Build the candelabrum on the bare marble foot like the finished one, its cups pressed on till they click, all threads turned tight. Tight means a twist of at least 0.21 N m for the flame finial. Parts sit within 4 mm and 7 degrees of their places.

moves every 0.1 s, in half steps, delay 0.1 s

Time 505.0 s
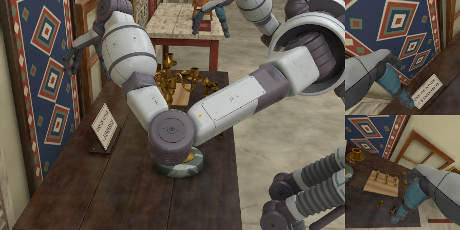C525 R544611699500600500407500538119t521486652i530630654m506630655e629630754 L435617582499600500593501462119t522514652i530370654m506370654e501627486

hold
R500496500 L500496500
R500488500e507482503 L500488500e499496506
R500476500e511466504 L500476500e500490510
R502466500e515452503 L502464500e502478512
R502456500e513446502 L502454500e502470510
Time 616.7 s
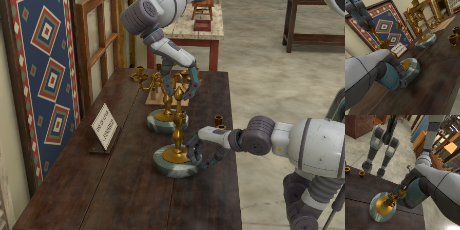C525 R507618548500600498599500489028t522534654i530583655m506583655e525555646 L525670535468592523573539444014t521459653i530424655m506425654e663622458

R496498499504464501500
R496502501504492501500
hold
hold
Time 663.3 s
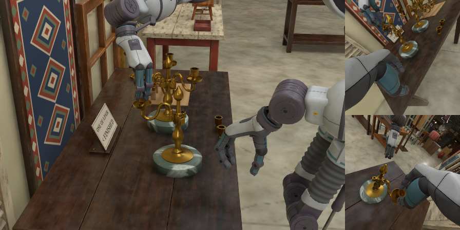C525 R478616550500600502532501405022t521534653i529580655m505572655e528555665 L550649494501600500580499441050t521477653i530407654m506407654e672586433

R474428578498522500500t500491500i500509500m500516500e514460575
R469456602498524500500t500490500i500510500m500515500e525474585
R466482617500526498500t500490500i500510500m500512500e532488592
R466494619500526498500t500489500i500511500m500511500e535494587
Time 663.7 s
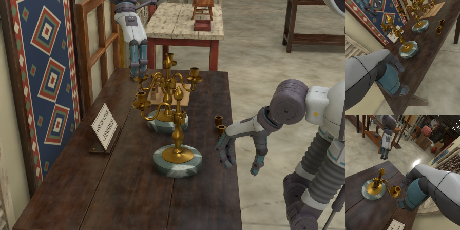C525 R473603566500600501517501402046t521524653i529591655m505590654e533548681 L550649494501600500580499441050t521477653i530407654m506407654e673586433

R468506618500526498500t500489500i500511500m500511500e539500586
R468512618500524500500t500488500i500511500m500511500e542502581
R472518617500524500500t500488500i500511500m500511500e543506577
R474522619500526500500t500490500i500509500m500509500e547508574
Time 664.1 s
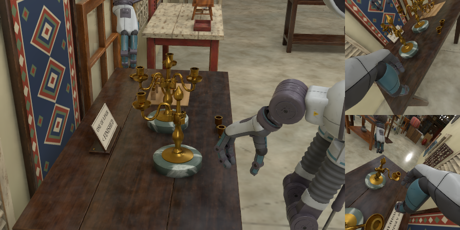C525 R466604590501600500500500400073t521510653i530605655m505604654e541549697 L550649494501600500580499441050t521477653i530407654m506407654e673586433

R476526619500526500500t500495500i500505500e548508570
R476526619500526500500t500499500e549506566
R478532616500524500500e549508562
R480536618500524500500e548510558
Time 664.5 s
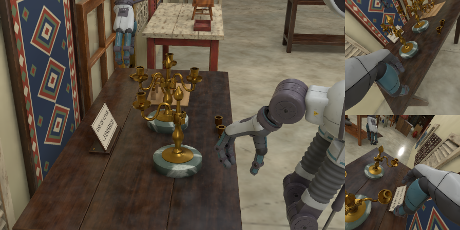C525 R462609613501600500482500402087t521504653i530611655m505611654e550551711 L550649494501600500580499441050t521477653i530407654m506407654e673586433

R482536618500524502500e549510554
R482536618500526502500e548510550
R486538615500526502500e548512546
R488544614500526500500e545514542
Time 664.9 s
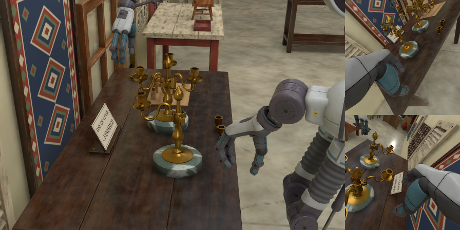C525 R458616637500600499465499406086t521504653i530611655m505611654e560553721 L550649494501600500580499441050t521477653i530407654m506407654e672586433

R488542614500524500500e544512538
R488542614500524500500e543510534
R491546614500526500500e543512532
R491546614500526502500e541512531
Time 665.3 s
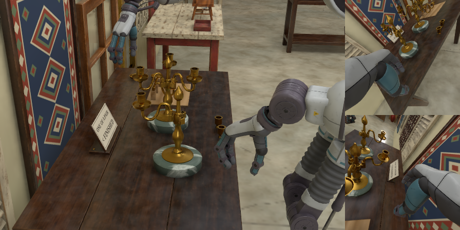C525 R456625660500600498450499414086t521504653i530611655m505611654e568556728 L550649494501600500580499441050t521477653i530407654m506407654e672586433

R493546613500526502500e538514527
R495548613500524502500e535516522
R495548613500526502500e532514520
R497550611502526500500
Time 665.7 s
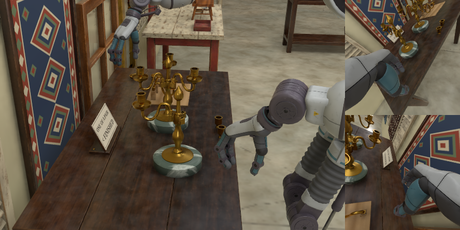C525 R454634682499600498435498424086t521504653i530611655m505611654e576558733 L550649494501600500580499441050t521477653i530407654m506407654e672586433

R499554612502526500500
R499550610500524502500
R501554612500524502500e522518510
R503556609500524502500e518516507
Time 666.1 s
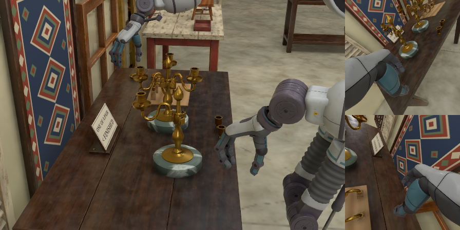C525 R454643702499600498424498435086t521504653i530611655m505611654e579562734 L550649494501600500580499441050t521477653i530407654m506407654e672586433

R503554611502526502500e515518503
R505554609502526502500e512522500
R509558608502526502500e507526497
R510560604500524502500e504528491
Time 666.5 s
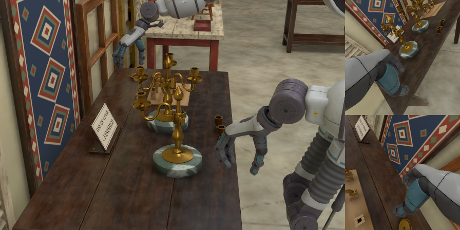C525 R455654724498600498414498449086t521504653i530611655m505611654e582566735 L550649494501600500580499441050t521477653i530407654m506407654e672586433

R509556600500524502500e500530490
R509550590502522500500e495528487
R509542568502516500500e496522489
R504524542502510502500
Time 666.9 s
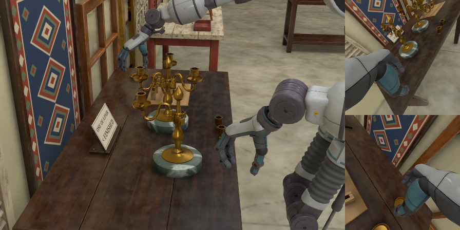C525 R457667747498600498406498465086t521504653i530611655m505611654e582573732 L550649494501600500580499441050t521477653i530407654m506407654e672586433

R502510520
R501506506502502500500
R500500500
hold
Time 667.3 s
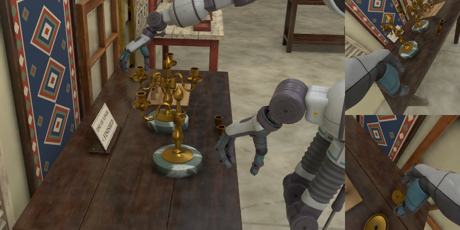C525 R457669751498600499405497468086t521504653i530611655m505611654e581574732 L550649494501600500580499441050t521477653i530407654m506407654e672586433

hold
R498518500t500503500i500499500m500498500
R498536502t500507500i500496500m500495500
R498546502
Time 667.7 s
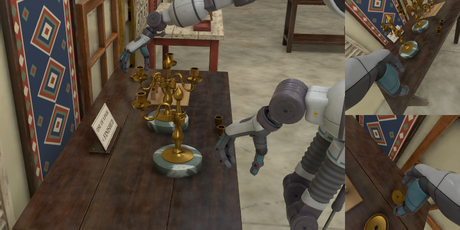C525 R457671751498600499405497468084t521505653i530611655m505610654e580576730 L550649494501600500580499441050t521477653i530407654m506407654e672586433

R496534503t500506500i500496500m500495500
R498518500t500505500i500496500m500495500
R502508498t500505500i500496500m500495500
Rt500505500i500496500m500495500
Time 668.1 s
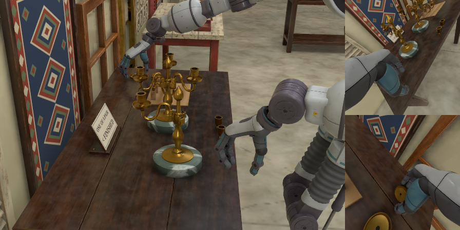C525 R457677751498600499405498468073t521512653i530606655m505604654e578579727 L550649494501600500580499441050t521477653i530407654m506407654e672586433

Rt500504500i500496500m500495500
Rt500504500i500496500m500495500
Rt500504500i500495500m500495500
Ri500495500m500495500
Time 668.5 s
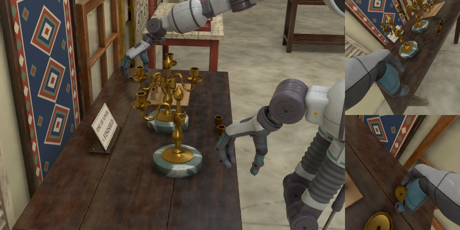C525 R457677751498600499405498468062t521517653i529601655m505598655e578579727 L550649494501600500580499441050t521477653i530407654m506407654e672586433

Rt500503500i500495500m500495500
Rt500503500i500495500m500495500
Rt500499500i500494500m501500500
Ri500499500m500501500
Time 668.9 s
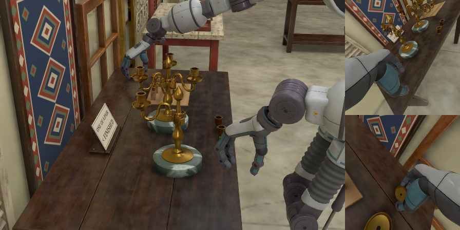C525 R457677751498600499405498468054t521520653i529595655m505593655e578579727 L550649494501600500580499441050t521477653i530407654m506407654e672586433

Rt500505500i500498500m500498500
Rt501511499i500496499m500496499
Rt501514499i500493499m500495499
hold
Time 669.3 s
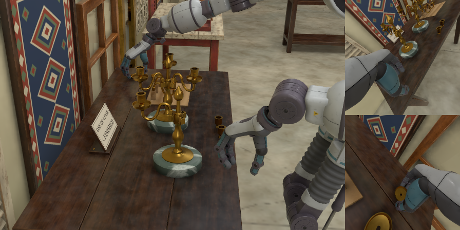C525 R457677751498600499405498468052t522521653i530593655m506592655e578579727 L550649494501600500580499441050t521477653i530407654m506407654e672586433

Ri500492499m500494499
hold
Rt500512498
hold
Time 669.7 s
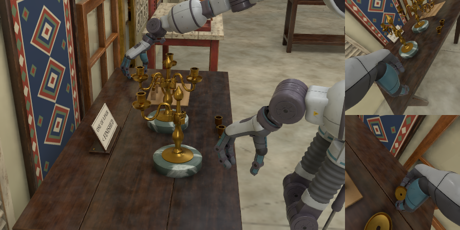C525 R457677751498600499405498468051t522521653i530593655m505592655e578579727 L550649494501600500580499441050t521477653i530407654m506407654e672586433

R500490500
R502474498500498500500
R506446489500494502500
R517422472500488502500e542448551
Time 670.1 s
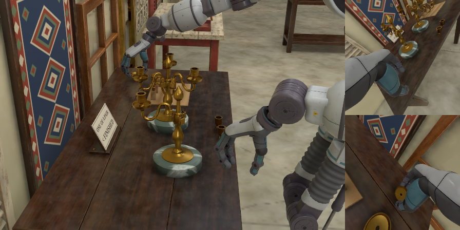C525 R457674751498600499405497468051t522521653i530593655m505592655e579578728 L550649494501600500580499441050t521477653i530407654m506407654e672586433

R529408458500484500500e554438557
R534408445498482500500e557438552
R540418433498482500500
R543424427498482500500
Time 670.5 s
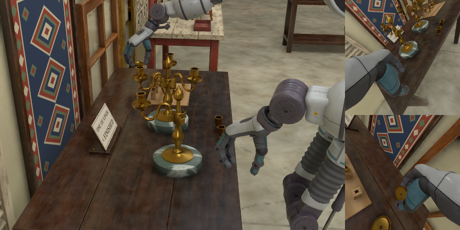C525 R463656742496600500409497458051t522521653i530593655m505592655e589567739 L550649494501600500580499441050t521477653i530407654m506407654e672586433

R546432422498480500500
R551444417498480498500
R554454410500482498500
R555464406500482500500e539472521
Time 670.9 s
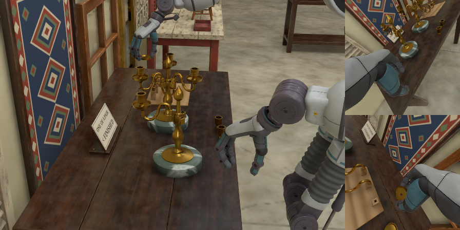C525 R472644726496600500416496446051t522521653i530593655m505592655e600559746 L550649494501600500580499441050t521477653i530407654m506407654e672586433

R557480403498482500500e534478516
R559494403498480500500
R559508403498480498500
R559526403498480498500
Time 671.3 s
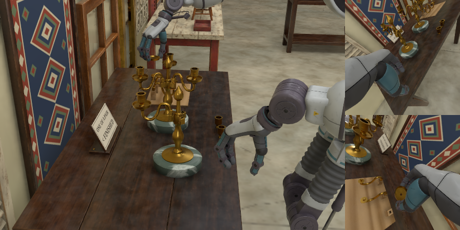C525 R485641704495600500424496435051t522521653i530593655m505592655e609554750 L550649494501600500580499441050t521477653i530407654m506407654e672586433

R552536411498482500500
R548542419498484500500
R538542436498486500500e497510496
R526534456498490500500
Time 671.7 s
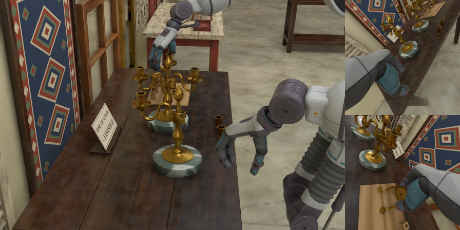C525 R493648690495600499431496428051t522521653i530593655m505592655e610556750 L550649494501600500580499441050t521477653i530407654m506407654e672586433

R512520477
R506512491
hold
R500498502
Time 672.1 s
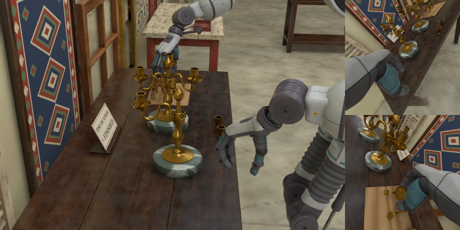C525 R496652685495600498433495426051t522521653i530593655m505592655e609558749 L550649494501600500580499441050t521477653i530407654m506407654e672586433

hold
hold
hold
R512502488502500500500
R527504472504500501500
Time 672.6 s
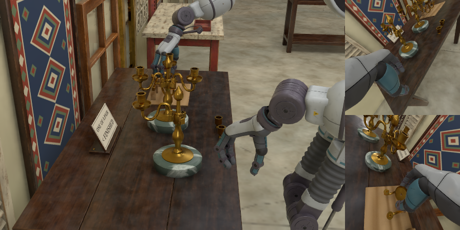C525 R496651685495600499433495426051t522521653i530593655m505592655e610557749 L550649494501600500580499441050t521477653i530407654m506407654e672586433

R541508459505500503500
R543510457505500505500
R532516467
R517518482
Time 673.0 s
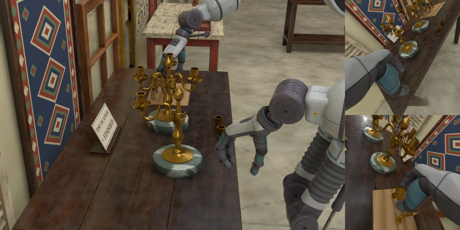C525 R503653678493600502433496425051t522521653i530593655m505592655e612557750 L550649494501600500580499441050t521477653i530407654m506407654e672586433

R504514497
hold
hold
hold
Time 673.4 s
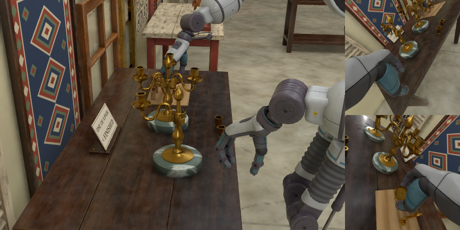C525 R504656677493600502433496425051t522521653i530593655m505592655e613558750 L550649494501600500580499441050t521477653i530407654m506407654e672586433

R502500498
R502502498
R502504498
R500506500
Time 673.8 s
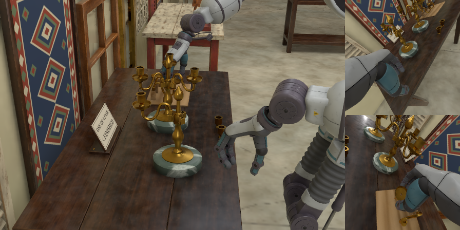C525 R505656677493600502433496425051t522521653i530593655m505592655e612558750 L550649494501600500580499441050t521477653i530407654m506407654e672586433

R500508500
R500508500
R500508500
hold
